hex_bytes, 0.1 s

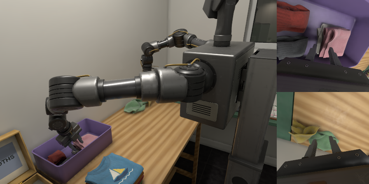R 51 476 1299, 0 100 0, 2 0 -100, 41. L -337 586 764, 16 93 33, 54 -36 76, 40. Base. Camera 662, -2 37 93, 100 4 0

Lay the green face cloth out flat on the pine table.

800800800800800800A0C7FF8147AB84580D7EAA2F800800800
